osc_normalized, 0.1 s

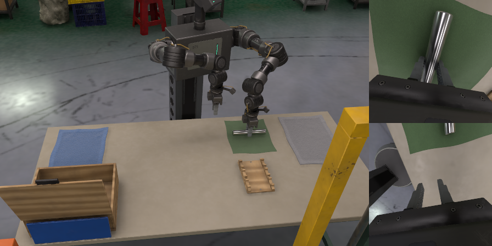R 438 -80 118, 0 0 -100, 95 -31 0, 33. L 567 68 16, 0 1 -100, 95 -31 0, 29. Base. Camera 1757 -858 1259, -71 32 -63, 40 92 1

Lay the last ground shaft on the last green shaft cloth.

[0.000, 0.000, 0.000, 0.000, 0.000, 0.000, 0.41, 0.000, 0.000, 0.000, 0.000, 0.000, 0.000, 0.19, 0.000, 0.000, 0.000]
